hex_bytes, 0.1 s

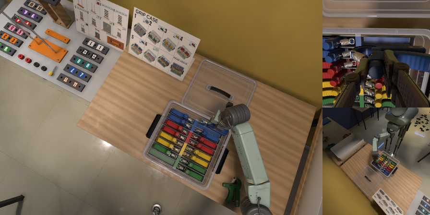R 259 876 138, -6 100 2, 89 6 -45, 22. Base. Camera 1090, 0 97 24, 100 0 0

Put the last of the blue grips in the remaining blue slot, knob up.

80180487E800800800E55800800800
